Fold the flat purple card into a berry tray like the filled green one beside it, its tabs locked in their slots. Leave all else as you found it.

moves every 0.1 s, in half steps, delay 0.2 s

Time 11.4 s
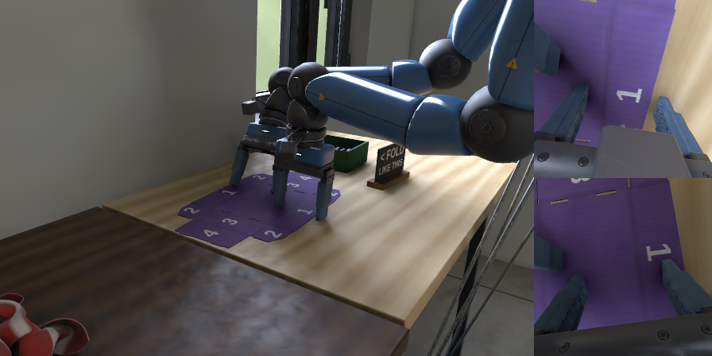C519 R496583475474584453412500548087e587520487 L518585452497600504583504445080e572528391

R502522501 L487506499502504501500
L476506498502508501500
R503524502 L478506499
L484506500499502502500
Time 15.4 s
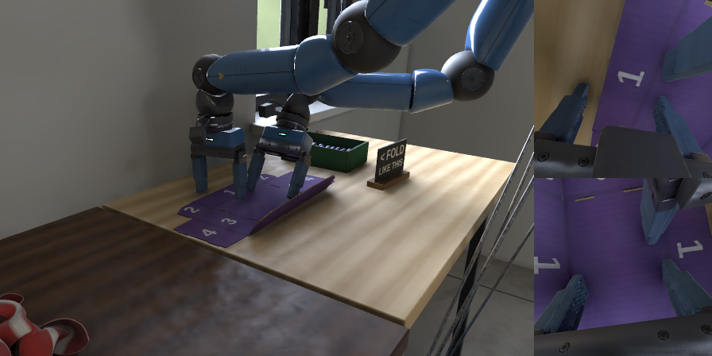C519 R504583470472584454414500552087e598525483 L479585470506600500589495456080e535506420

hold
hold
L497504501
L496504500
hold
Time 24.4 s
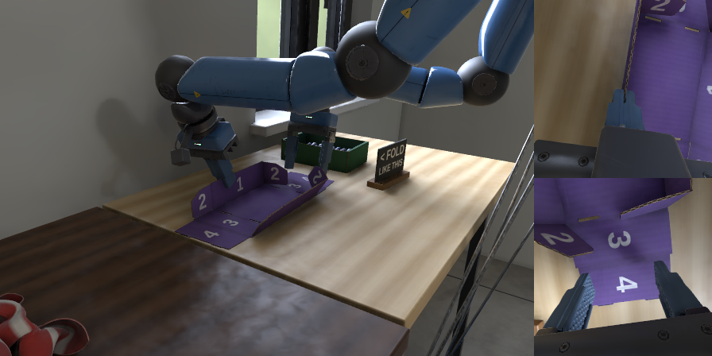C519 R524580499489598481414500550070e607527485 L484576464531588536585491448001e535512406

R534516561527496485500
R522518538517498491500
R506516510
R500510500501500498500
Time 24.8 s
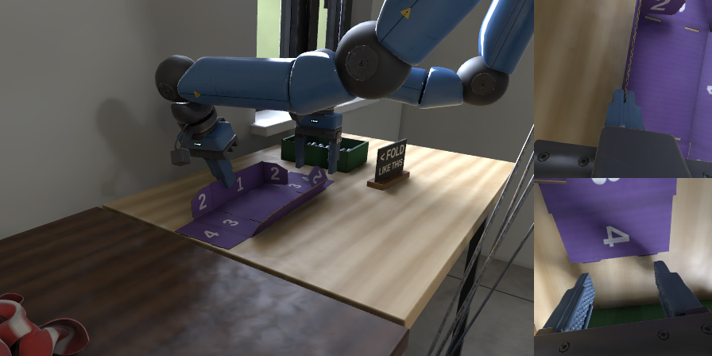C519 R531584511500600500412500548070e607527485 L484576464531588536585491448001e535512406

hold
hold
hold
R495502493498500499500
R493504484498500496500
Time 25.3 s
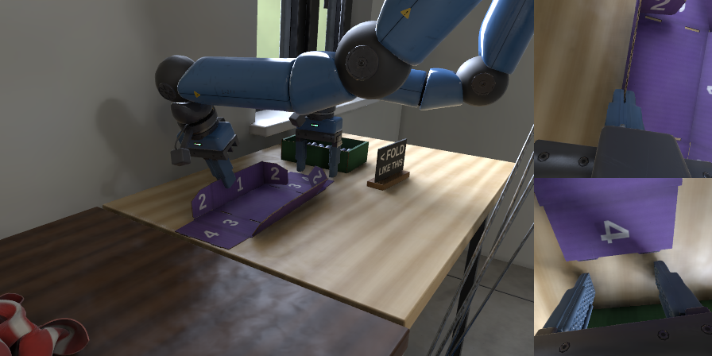C519 R531585512501600501412501548070e606527485 L484576464531588536585491448001e535512406

R491504483498500496500
R493504484500500500500
R495500488503498506500
R496498491506500513500
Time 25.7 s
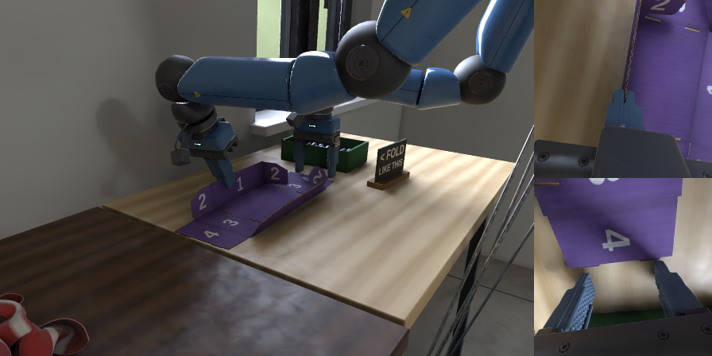C519 R530585510503600501412502548070e605526486 L484576464531588536585491448001e535512406

R496496491502508513500
R497498489495514509500
R495500493484506504500
R494498494472496505500
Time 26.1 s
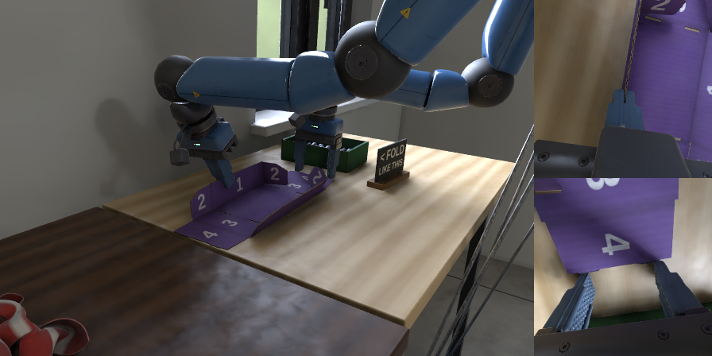C519 R530585509497600505414495550070e609528484 L483576464531588536585491448001e535512406

R493494496466494511500
R494490494468496516500
R495488493468498519500
R496486491468500521500
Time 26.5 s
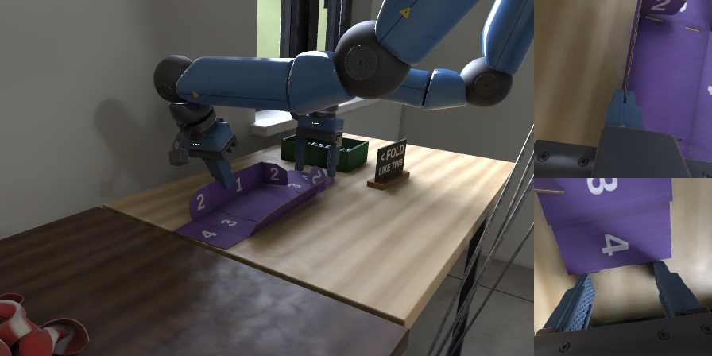C519 R530585508492599487415500553070e609527486 L483576464531588536585491447001e535512406

R494482490468500521500
R495482485470500520500
R503496470480500514500
R515512453493502508500
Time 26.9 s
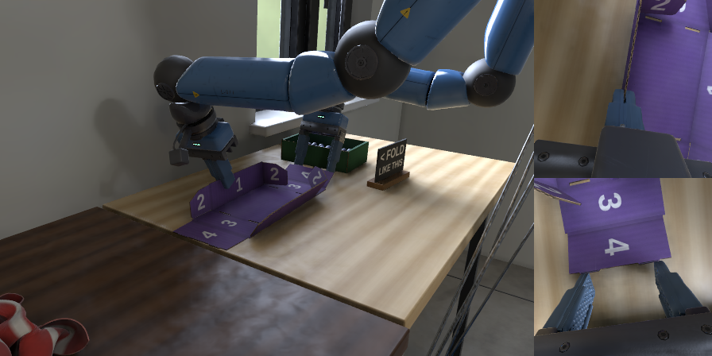C519 R529581506478591465415500553070e611528488 L483576464531588536585491448001e535512406

R518514441499508506500
R514506435503512506500
R515496437508518502500
R514488443513524498500
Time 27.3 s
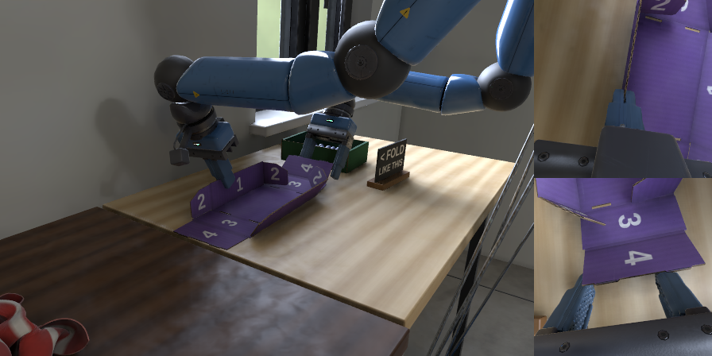C519 R531582499471586458416498555070e619529483 L483576464532588536585491447001e535512406

R505482447518524497500
R497478457523524497500
R487480463526520499500 L501504503504496505500
R476482470528516500500 L503504502506496510500
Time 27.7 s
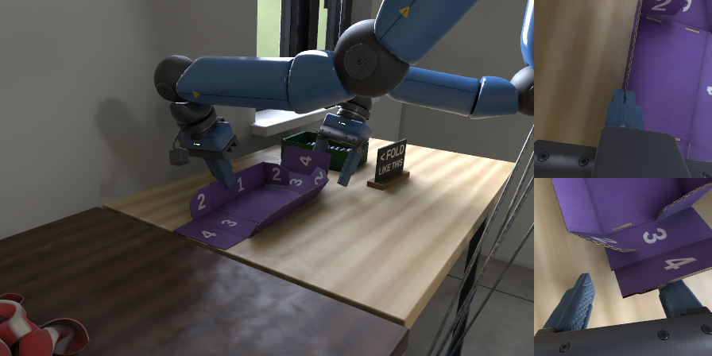C519 R533580485464589474428491569070e631530477 L484576464532588535584491446001e534512406

R454484483528512500500 L504504500507496511500
R437488497528506500500 L503504499506498510500
R447488493523498500500 L503504502504498505500
R471490486519492499500
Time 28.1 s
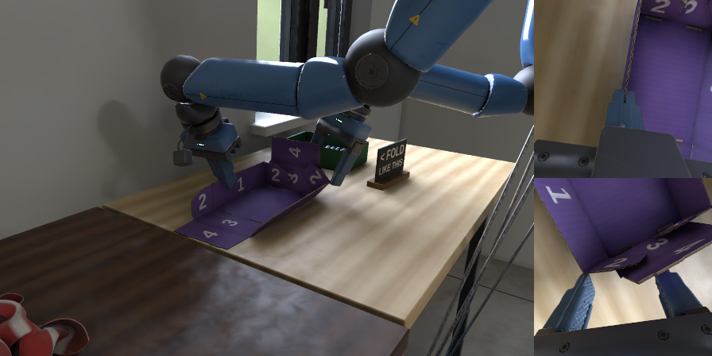C519 R530576479462593496437478574070e629530478 L484576464528588538585496447001e538515404

R481492480518490497500
R482496476517488491500
R476504473514482483500
R476510473510480478500 L503504502
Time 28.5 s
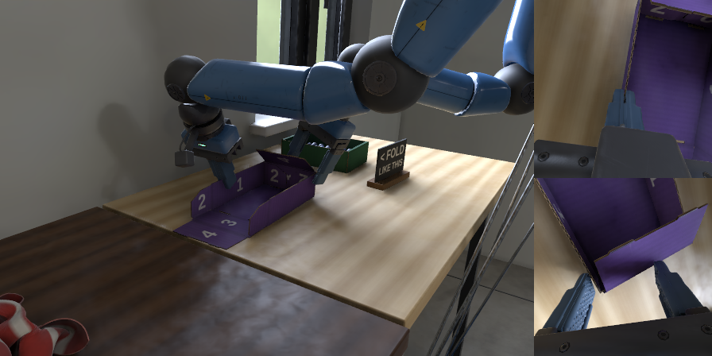C519 R521574477463592511435466568070e620529478 L484576464524588540585501447001e540516403

R479516476501480478500
R485520482496482479500
R494522487493490480500
R500524493492498477500
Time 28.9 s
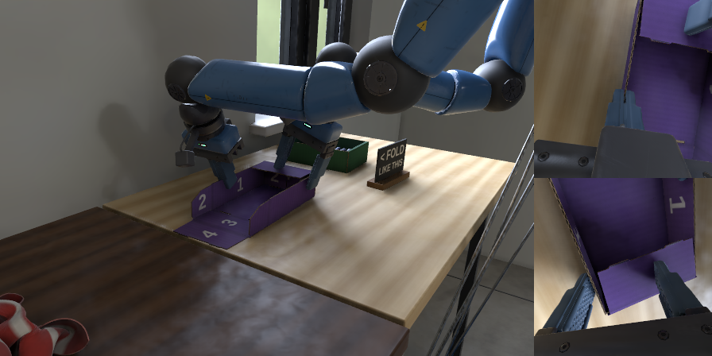C519 R516574471473595517423469556070e608527475 L484576464524588540585501447001e540516403

R504526498492500477500
R507526500492500477500
R509524505492500482500
R509520512494500487500
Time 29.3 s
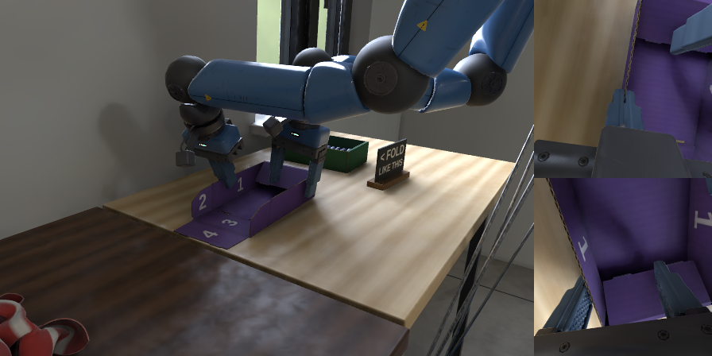C519 R515580468491599510416487552070e599525474 L484576464524588540585501447001e540516403

R512514516496500491500
R511506518
R509502517499502497500
R510500515
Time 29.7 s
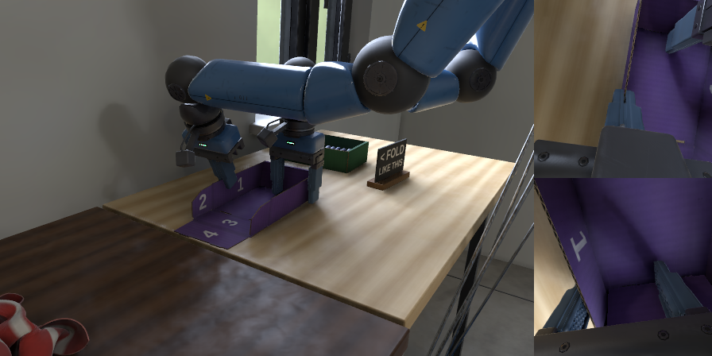C519 R516584470501600506415498552070e595524475 L484576464524588540585500448001e540516403

R512502516
R511504518
R509502517
R508500514
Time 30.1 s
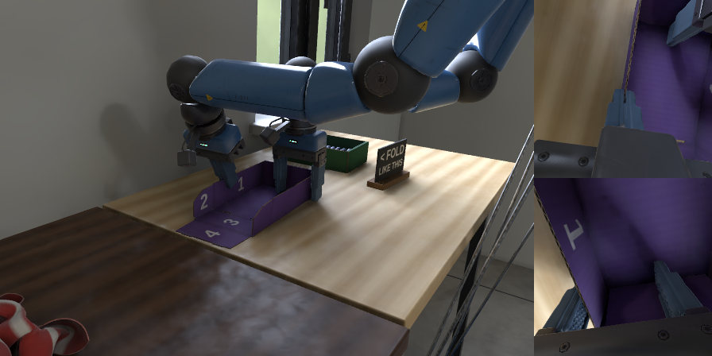C519 R519585473503600505415500552070e597524476 L484576464524588540586500448001e540516403

hold
hold
R497496494500502500500
R489486482498502503500
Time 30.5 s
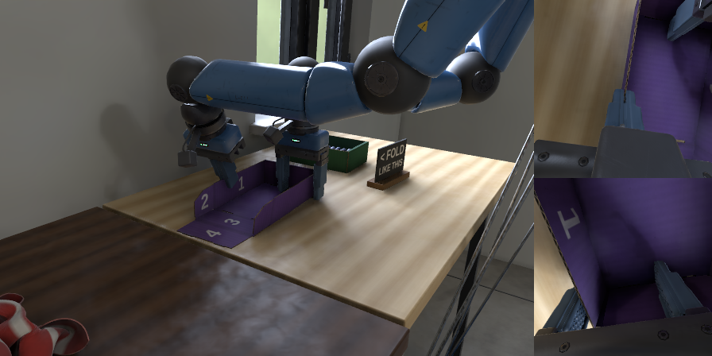C519 R520585475503600504414500552070e598525477 L485576465524588541586500448001e540517403

R488462484500502507500
R495444493504500509500
R500444500
R503454506502500501500
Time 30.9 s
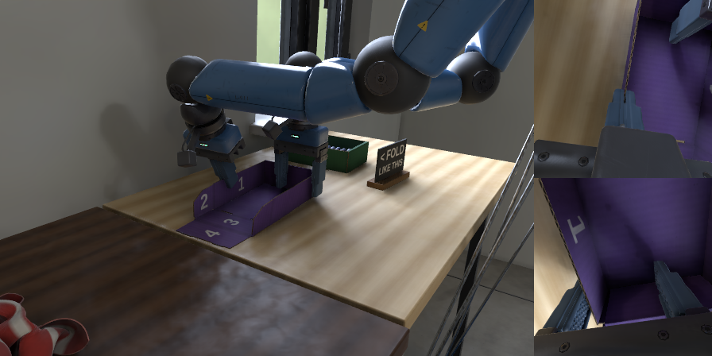C519 R518580473500600504415498552070e598525476 L485576464524588540585500448001e540516403

R508476514
R512496519
R508510514
R502518508
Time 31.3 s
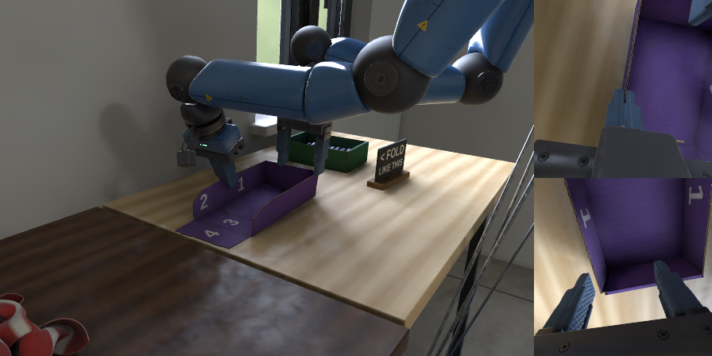C519 R519571474497600506415495552070e599525476 L484576464524588540585500448001e540516403

R501520503
R502520501
R502522501
hold
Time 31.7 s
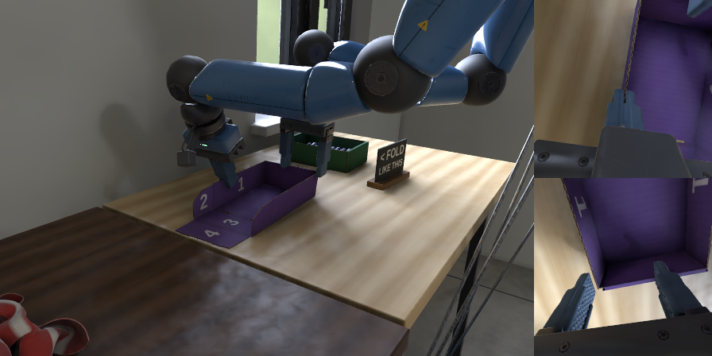C519 R520573476497600506415494552070e601526477 L484576464524588540585501448001e540516403

hold
hold
hold
R510502490485500503460 L498504499498500499540
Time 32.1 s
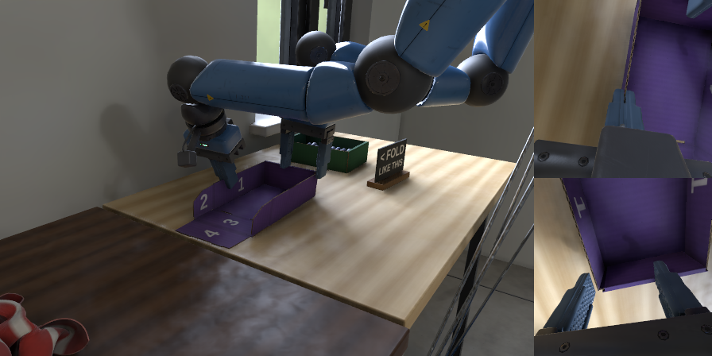C519 R520573476495600507415492552070e602526477 L485576464524588541585501448001e540516403

R517488478473500510460 L498504499498500499540
R517488466470498513460 L498504499500500500540
R509494459469498514500 L498504499500500500540
R499510462469498514500 L500504500500500500540
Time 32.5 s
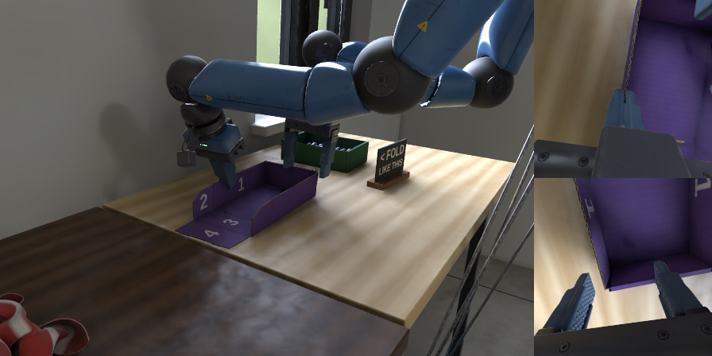C519 R522572473491600498415493553070e606527478 L484576464524588540585500448001e540517403

R488522468467498513465 L498500499500500500540
R486524476467500513500 L500500500500500500531
R486520485470500513500
R492510493482500508500
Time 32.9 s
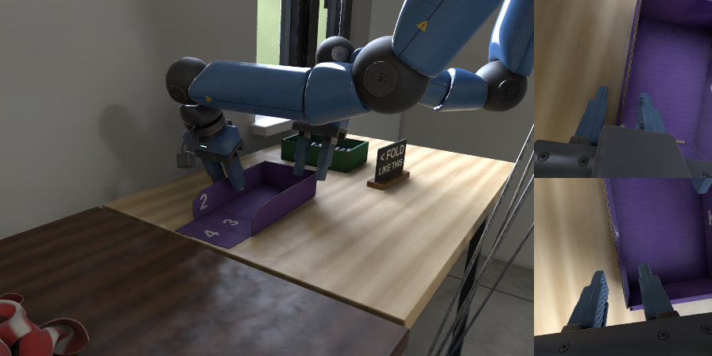C519 R522574465481595474415497552031e613528479 L484577464525588540585500448041e540516403

R499502497494500503500
hold
R498500499
hold
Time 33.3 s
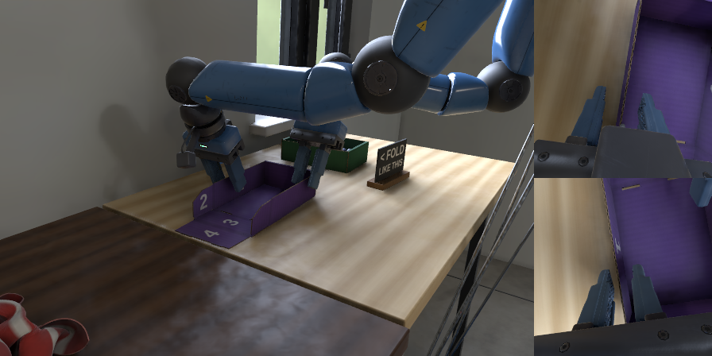C519 R520576463475588460415500553024e614529480 L484577464524588540585500448041e540516403

hold
hold
hold
hold
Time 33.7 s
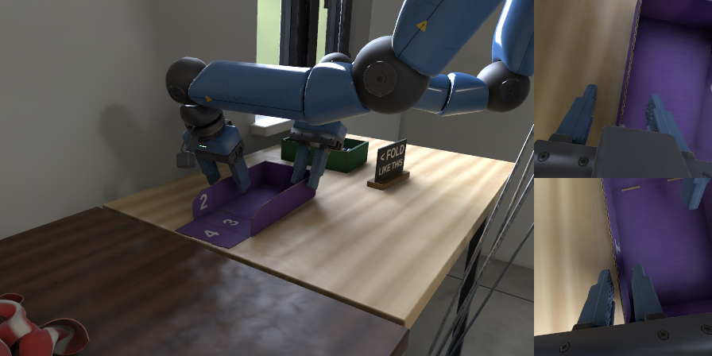C519 R520576463475588460415500553024e614529480 L484577464524588540585500448060e540516403

hold
L501498498
hold
L503498499
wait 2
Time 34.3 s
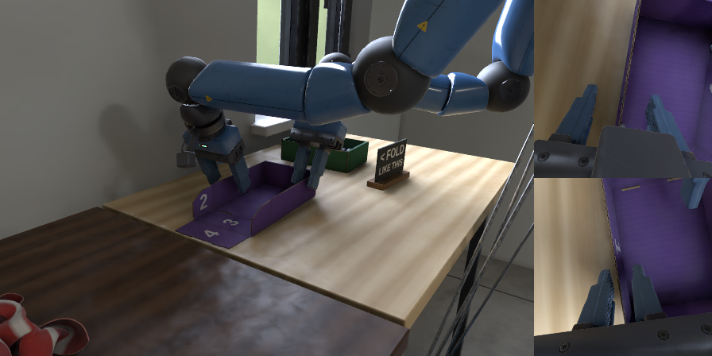C519 R520576463475588460415500553024e614529480 L484577464524588540585500448060e540517403

R502500501500500500476 L491502479499500502500
L481506457
L477506448497500501500
L478506450496500502500
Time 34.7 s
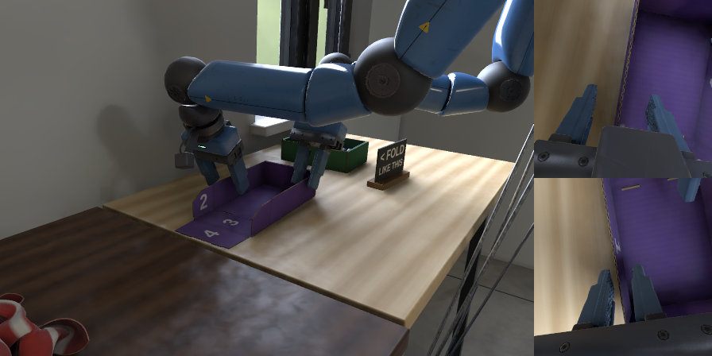C519 R520577463475588460415500553024e614529480 L483577461524589540585501448060e541517402

L477506452496500502500
L478506450
L478506450497500501500
L486506453496500502500
